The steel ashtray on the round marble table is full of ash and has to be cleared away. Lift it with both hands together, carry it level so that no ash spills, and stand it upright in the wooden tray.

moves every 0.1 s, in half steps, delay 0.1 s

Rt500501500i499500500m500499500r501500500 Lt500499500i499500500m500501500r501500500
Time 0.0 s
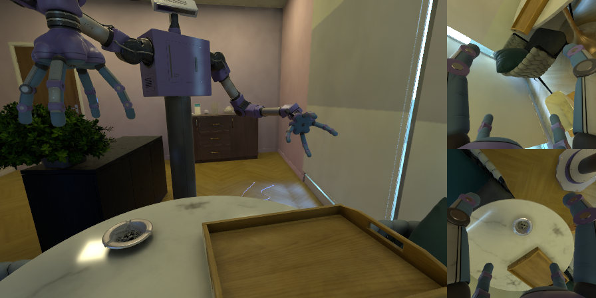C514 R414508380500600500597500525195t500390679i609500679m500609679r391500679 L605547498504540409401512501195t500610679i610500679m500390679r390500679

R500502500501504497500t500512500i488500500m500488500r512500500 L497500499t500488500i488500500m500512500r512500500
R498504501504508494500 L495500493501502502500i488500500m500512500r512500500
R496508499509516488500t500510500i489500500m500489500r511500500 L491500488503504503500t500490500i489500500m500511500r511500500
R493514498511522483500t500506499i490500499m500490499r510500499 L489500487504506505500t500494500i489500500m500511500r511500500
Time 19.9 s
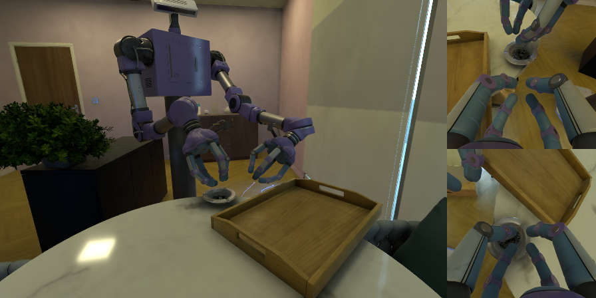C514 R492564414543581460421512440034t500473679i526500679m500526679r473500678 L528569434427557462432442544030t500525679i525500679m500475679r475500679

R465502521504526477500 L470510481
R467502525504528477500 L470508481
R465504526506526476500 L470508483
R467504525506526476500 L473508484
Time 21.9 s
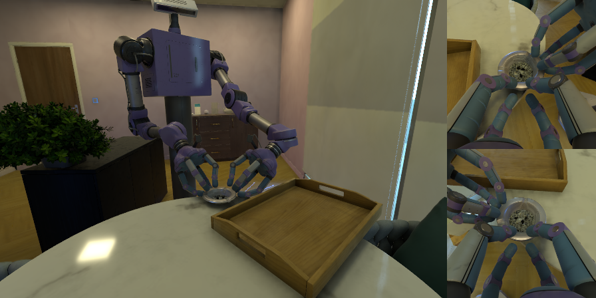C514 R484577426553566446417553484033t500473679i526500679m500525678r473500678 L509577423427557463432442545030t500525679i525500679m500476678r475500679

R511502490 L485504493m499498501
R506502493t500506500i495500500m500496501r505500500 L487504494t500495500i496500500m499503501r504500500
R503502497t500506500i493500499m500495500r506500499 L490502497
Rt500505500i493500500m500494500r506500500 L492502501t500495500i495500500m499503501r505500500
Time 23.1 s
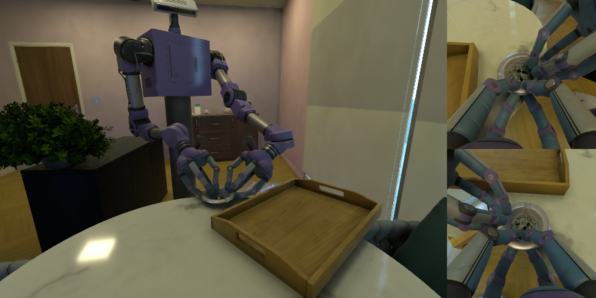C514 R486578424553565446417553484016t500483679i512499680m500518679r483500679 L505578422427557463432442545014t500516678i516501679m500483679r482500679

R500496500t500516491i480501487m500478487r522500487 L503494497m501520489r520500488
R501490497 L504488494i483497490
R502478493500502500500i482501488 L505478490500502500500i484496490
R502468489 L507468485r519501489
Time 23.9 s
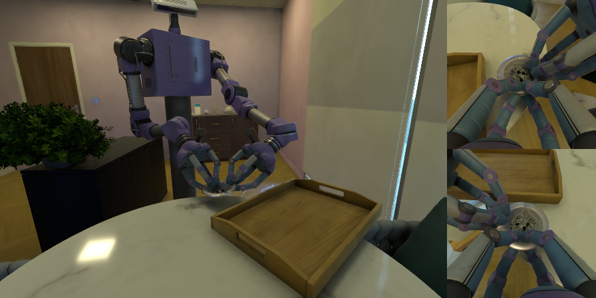C514 R488570421552565444417554485011t500486679i510499678m498517679r486501678 L506569418426556464433442547010t500514678i513502677m499485678r484500678

R501480496 L505480490
R499492498
Li485494491
hold
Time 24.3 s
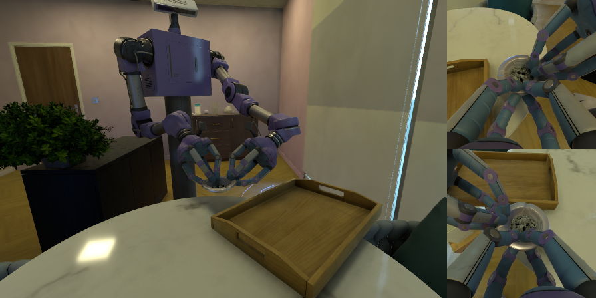C514 R488566419551565444416553486012t500486679i510499678m498517679r486501678 L507565416425556464434442547010t500514678i513502677m499485678r484500678

hold
Li485493490r519502488
R502498499500498500500 L506500498
R509498495500494500500 L511500496501496497500
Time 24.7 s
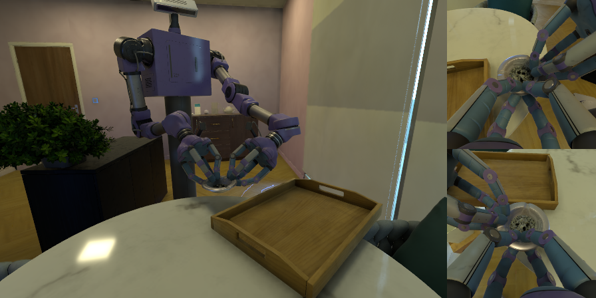C514 R488566419551565444416553486012t500486679i510499678m498517679r486501678 L507565416425556464434442547010t500514678i513502677m499485678r484500678

R519498489501488502500 L523498494501490497500
R529496481501484504500 L534498494501482496500
R538496475501478504500 L543498491502478495500
R545496471501474504500 L550498490502474495500i485492490r519503488
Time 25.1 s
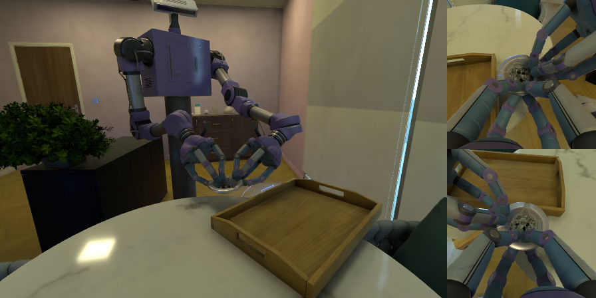C514 R494566416555566449417552479011t500486679i510500678m498517679r486501678 L512564415430557458429442541010t500514678i513502677m499484678r484500678

R552496466503472503500 L553496489502472495500
R552496468501470504500 L553498489502472495500
R552496466501470502500 L553498487502472495500
R553498466501472502500 L552498485502470495500t499488493i485491491m503520488
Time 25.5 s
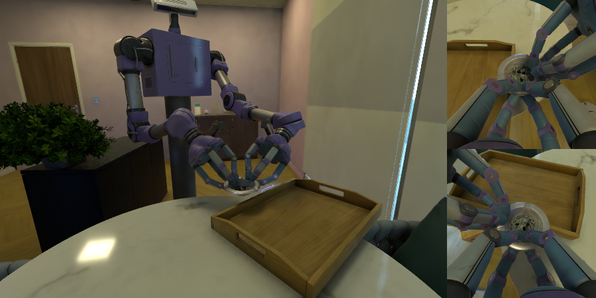C514 R505565409563568463423552463011t500486679i510500678m498517679r486501678 L524564412440560446421443525010t500514678i513502677m499484679r484500678

R553498466499472503500 L552498485504470494500
R553498466498472501500 L552498485504472494500
R553498464498470501500 L550500486504472494500
R553500464499470503500 L548502485504470494500t499488493i486490491m504520488r520504488
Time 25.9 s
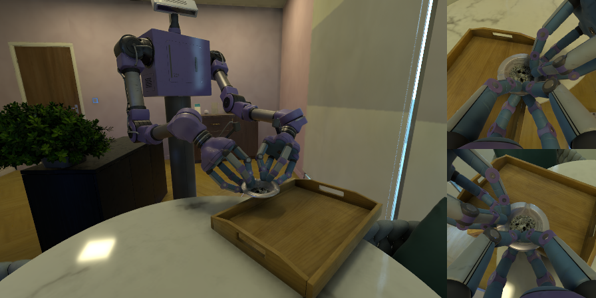C514 R518565402570568476432552448011t500486679i509500678m497517679r486500678 L535563409454562437417445506010t500514678i513502677m499484679r484500678

R553500464499472503500 L548502485505470496500t499488493
R553500466498472501500 L548502485505472496500t499488493i486489490
R555500463498472501500 L547502483505472496500t499489493m504521487
R555502463498472501500 L545504483505470496500t499489493
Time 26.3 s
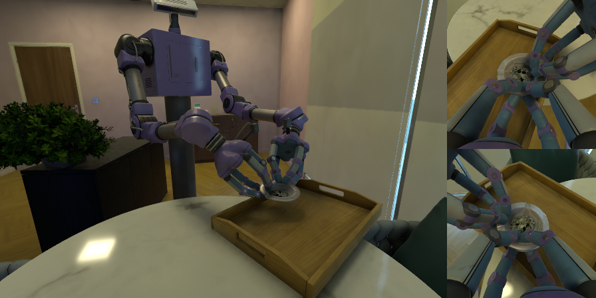C514 R530565395573568492444552435011t500486679i509500678m497517679r486501678 L546564405469565431417446487010t500514678i513502677m499484679r484499678

R553502464498472501500 L543504482505472496500t499489494i486488491m505521487
R548504468499476503500 L539506484507476495500t498489494r520505488
R544506469497478503500 L537508484507478495500t498489494
R535520474496484501500 L529524485506482498500t498489494m505522487
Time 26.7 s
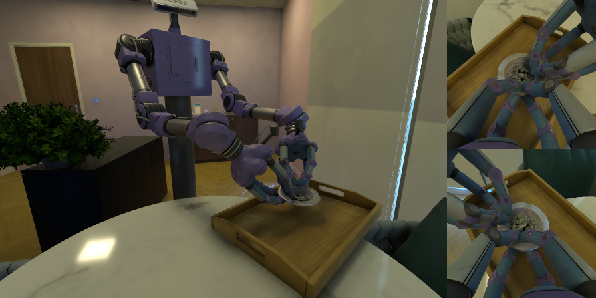C514 R542567389573568506457552426011t500486679i509500677m497517679r486501678 L555565401483567428420448470011t500514677i513502677m499483679r484499678

R524536478498490501500 L520540486504490499500t498489494
R512540485 L514544491504494499500t498489494
R505530492 L509532495t498489494r520506487
R502522495 L503524497t498489494m506522486
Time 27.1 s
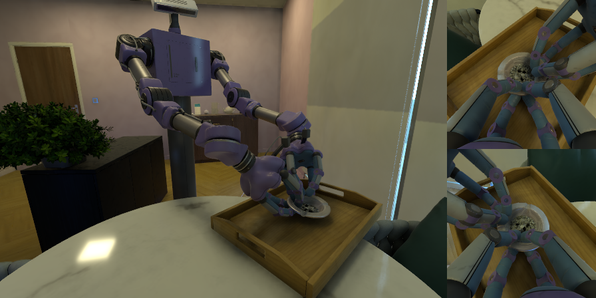C514 R546574385572568511462552424011t500486679i509500677m496517679r486501678 L559572399488568428423448464011t500514677i513502677m499483679r484499678

R500516494 L503520497t498489494
R499510496499500503500 Lt498489494
L501508502t498489494
Lt498489494r521507487
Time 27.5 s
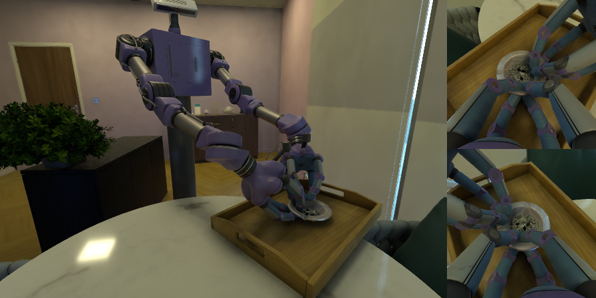C514 R547576385572568510462552423011t500486679i509499677m497516678r486501678 L560574398488568427423448464011t500514677i514502677m499483679r483499678

Lt498489494
Lt498489494
Rt500514492i483501489m503481489r519499489 Lt498490494i486488491m506521487r520508487
Rt500507495i492501494m503488493r511499493 Lt498492496i488489493m507519489r518508489
R496502499t500495498i507501499m503502498r497499498 Lt498493496i490490494m507517490r517508490
Rt500488500i516501501m503510500r488499501 Lt498493496i491490494m507516490r516508490
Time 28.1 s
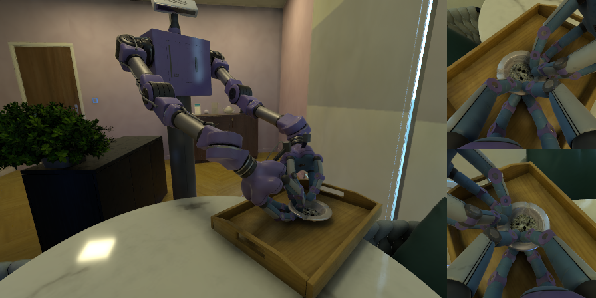C514 R547576385572568510462552423011t500485679i510499677m497516678r486501678 L560575398488568427423448464011t500514677i514502677m499483679r483499678

R496498499t500488501i518501502m503512501r487499501 Lt498494497i491491495m507516491r515508491
Rt500489502i515501503m502512502r487499502 Lt498494497i491491495m506515491r514508492
R499498498t500496501i506500501m501509502r494500501 L498506501t498494497i492491495
R499500498t500500501 Lt498495497
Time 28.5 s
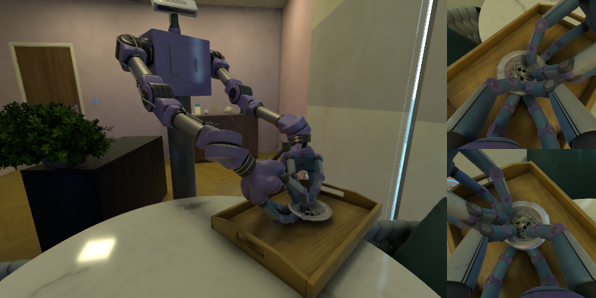C514 R546576385572569510462551423033t500473679i526500678m500525678r475500678 L560574398489568428423448464012t500514678i514503677m499483679r483499678

R497500499t500502500i499500500 Lt498495497r513507492
R494500500r499501501 Lt498495498
R489500498r499501501 Lt499496498i495496497m504510494r509504495
R480492497m499503502r500500501 L499504503t500499500i498498500m501503499r503502499
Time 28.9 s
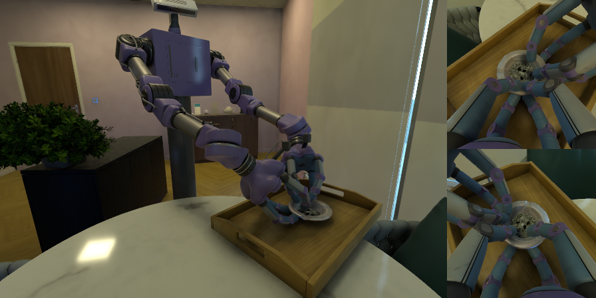C514 R546575384572569510462551423036t500473679i527500679m501529679r473500679 L560575398489568428423448463012t500515677i514503677m499483679r483499678

R473480495m498502502 L499506503t500501500i501500500m500499500r499500500
R473462497498498501500m499498500r501500500 L497504503t500503500i504500500m500497500r497500500
R477448500494498502500t500493500i507500500m499503499r494500500 L497502503t500506500i506500500m501494499r495501499
R476454509483498506500t500492500i508500500r493500500 L497502503t500510501i511498501m502492499r493502499
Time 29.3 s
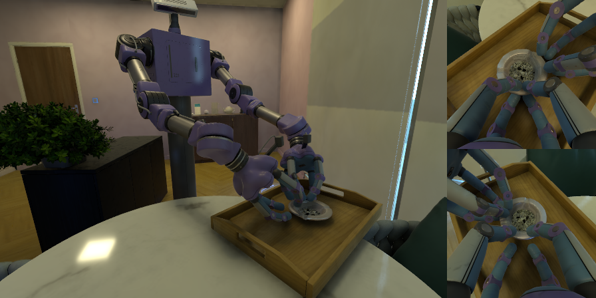C514 R541571384571569510462551423038t500473679i527500679m500531680r472500680 L560575398489569428423448463015t500516677i515503677m498481680r481498679

R472470517474498512500r493500500 L499502503504500499500t500510502
R472484523469496515500 L499500504506500500500t500509501i505498501m501497500r497501500
R477492523468494518500 L500496506508500499500t500502500m500498501r498500501
R477498525471494519500 L501488508508500499500t500499500i500499501
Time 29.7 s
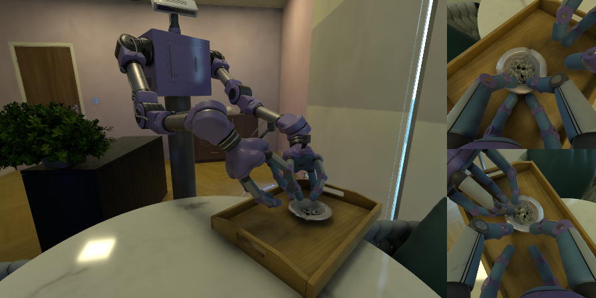C514 R535563386566575499460533415049t500465679i534500679m500534679r466500679 L560575399489570430422450462032t500527679i525501678m501475678r475500678

R477500523472492523500 L501478508508500497500t500497500r500500501
R475502524475490526500 L502470510504500499500
R475502526478490527500 L504462516m500501500
R474502527481488530500 L508448527
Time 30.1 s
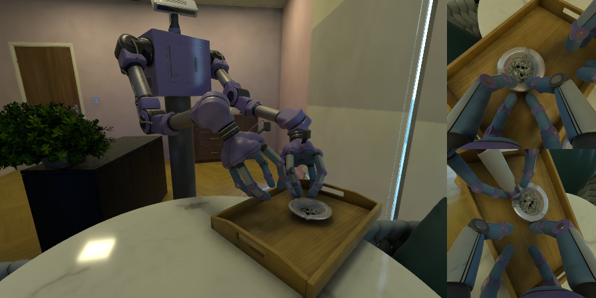C514 R529563391553584485462508408049t500465679i535500679m500534679r465500679 L560571402490574433422452459032t500525679i525500679m500474679r474500679

R472502527486484531500 L512436538
R471500526490482531500 L517432551
R473502525494484530500 L522434560
R480502520497486522500 L523440562
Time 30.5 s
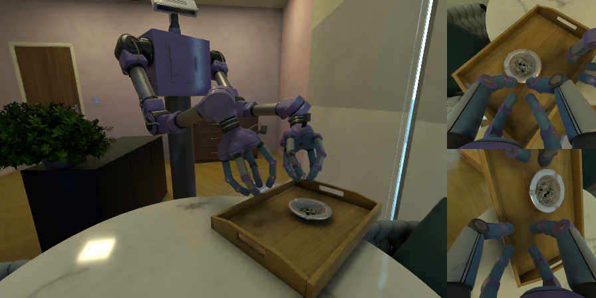C514 R521564396536591480473490404049t500465679i535500679m500534679r465500679 L563558410490574433422453459031t500525679i525500679m500475679r475500679

R486502514499488515500 L523448558
R494500507501494508500 L518460543
L513474529
L506488515
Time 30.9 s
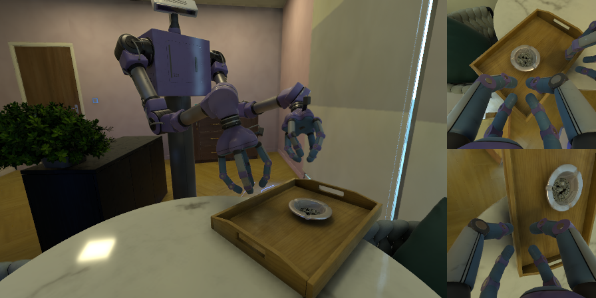C514 R518564400526595481482486403049t500465679i535500679m500534679r465500679 L567547422490574433422453459031t500525679i525500679m500475679r475500679

L501496504
R500500500
hold
R500502500
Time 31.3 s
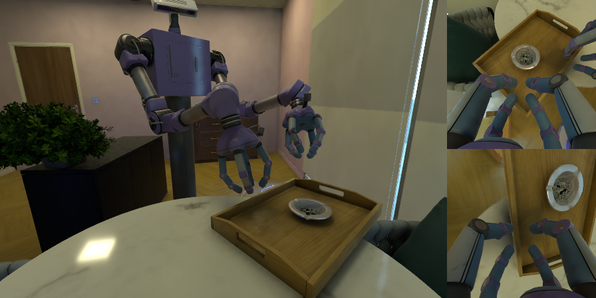C514 R518564400526595481482486403049t500465679i535500679m500534679r465500679 L568545424490574433422452459031t500525679i525500679m500475679r475500679

R500516500502504499500 L500500500
R500532500502506499500
R501544502
R501546502500504500500
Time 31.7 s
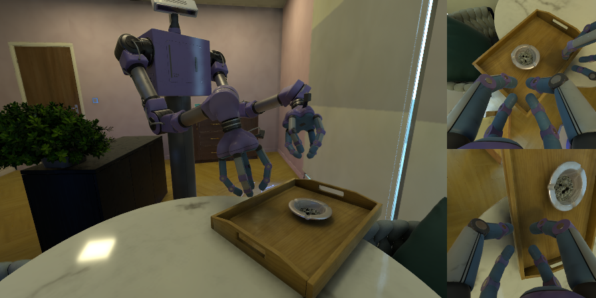C514 R518568400526595482479487403049t500465679i535500679m500534679r465500679 L568545424490574433422452459031t500525679i525500679m500475679r475500679

R500544500503514497500
R500536500506526493500
R498520501510536492500
R500506500510538492500
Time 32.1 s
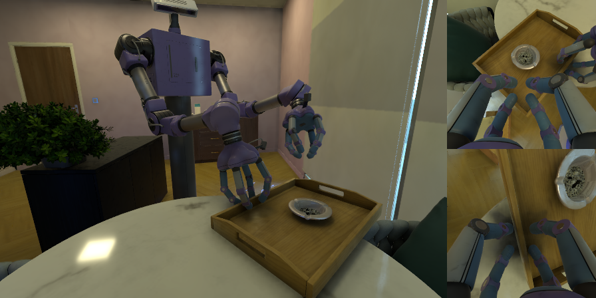C514 R518577400526595481469490406049t500465679i535500679m500534679r465500679 L568545424490574433422452459031t500525679i525500679m500475679r475500679

R499500496507526495500
R499500492502514499500
R499500485500510500500
R498500482499512498500t500501499m497501499
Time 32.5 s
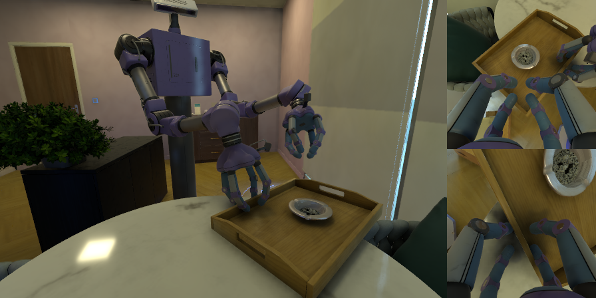C514 R518578399525595481450496413050t500464679i535500679m502534679r465500679 L568545424490574433422452459031t500525679i525500679m500475679r475500679

R497500475499516498500
R498500471500520500500t500502499m494501499
R498498467498522501500r500501500
R498498467498522501500m492500500
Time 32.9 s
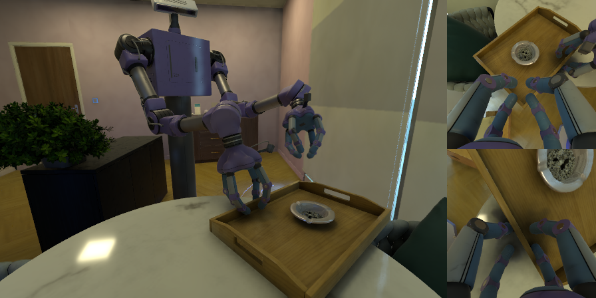C514 R517578395524595479442497419051t500464679i535500679m505535679r466499679 L568545424490574433422452459031t500525679i525500679m500475679r475500679

R498498467499522498500m492499500
R500498466499522498500m491499500
R500498466500522500500t500502500m491499500
R500498466498524501500m490499500
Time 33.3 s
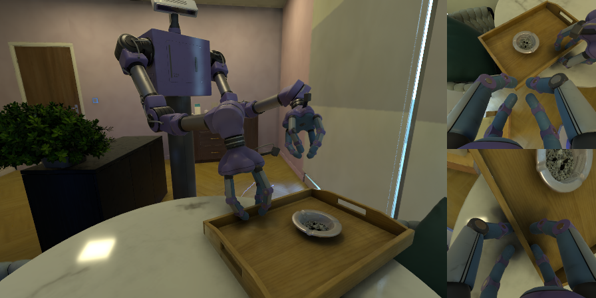C514 R517578387520595476431497428051t500465679i535500679m504535679r466500679 L568545424490574433422452459031t500525679i525500679m500475679r475500679

R500498466497522499500m490499500
R501500468499520498500m489499499
R502500471499520498500
R502500476500516500500m490499499
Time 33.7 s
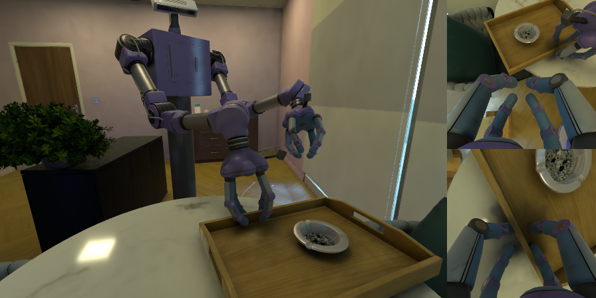C514 R517578380517595473421497439051t500465679i535500679m502535679r466500679 L568545424490574433422452459031t500525679i525500679m500475679r475500679

R500500483500512500500m490499499
R502500487t500502499
R502500493496486506500
R499500498491464512500
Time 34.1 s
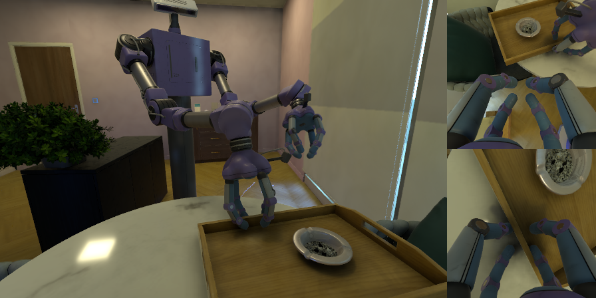C514 R518578376515595472417496445050t500465679i535500679m500535679r466500679 L568545424490574433422452459031t500525679i525500679m500475679r475500679

R500500500492454514500t500502499
R501500502492456514500t500501500m496499499
R501500502495472510500t500499500m504500500
Rm508500501
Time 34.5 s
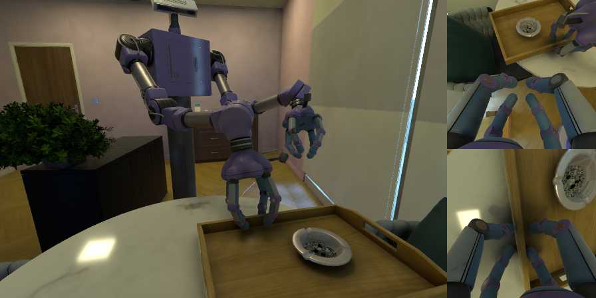C514 R518578375514595471438486423048t500467678i535500679m491534678r466500679 L568545424490574433422452459031t500525679i525500679m500475679r475500679

Rm508501501
hold
R500498500m502500500 Lt500506500i506500500m500494500r494500500
R500484500 L500498506t500518500i518500500m500482500r482500500
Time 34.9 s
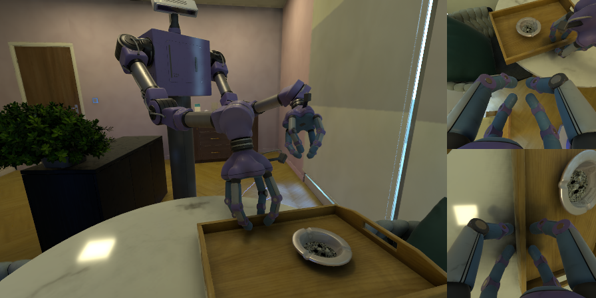C514 R518578376514595471442484420049t500466678i535500679m499535679r466500679 L568545424490574433422452459031t500525679i525500679m500475679r475500679

R498466501 L500494513t500523500i524500500m500476500r476500500
R494446502497500499500 L501492521t500518500
R486432503494500500500t500493500i506500500m500506500r493500500 L501490527
R469430507485500501500t500482500i518500500m500518500r482500500 L501486532
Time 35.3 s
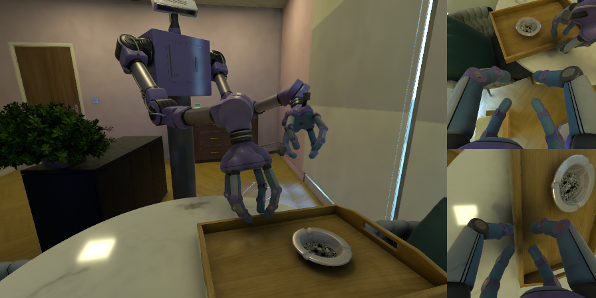C514 R517571376514594470442484420049t500466678i535500679m500535679r466500679 L568544426490574433422452459073t500547679i545500679m500455679r454500679

R451434512477502500500t500481500i519500500m500519500r481500500 L502484535
R435444515470504500500 L503484537
R428450518466502500500m500507500 L501484538
R428458518464502500500 L502486533
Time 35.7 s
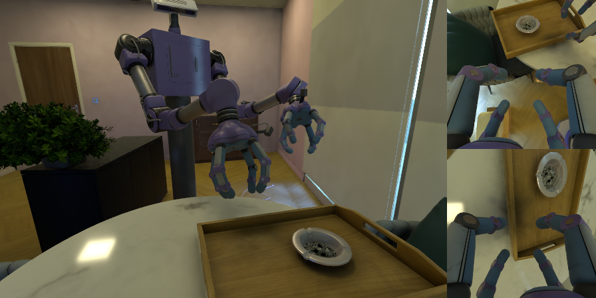C514 R507556378514588455441471424086t500447678i552500679m500552679r448500679 L569541434490574433422452459080t500550679i550500679m500450679r450500679

R432460517467502502500 L502488529
R445468512473502501500 L501492521
R458478509479502501500 L501494515
R478488504 L501498508
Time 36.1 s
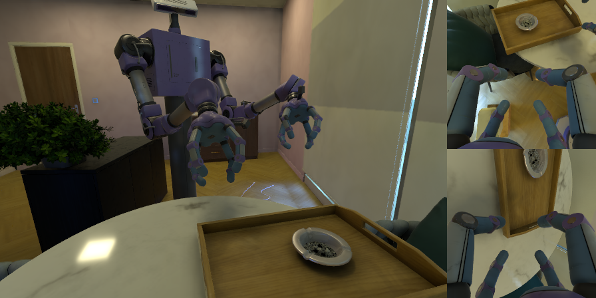C514 R493547380514576436440455434090t500445678i555500679m500555679r446500679 L569538440490574433422452459080t500550679i550500679m500450679r450500679

R494496500496500501500
hold
R498502501
hold
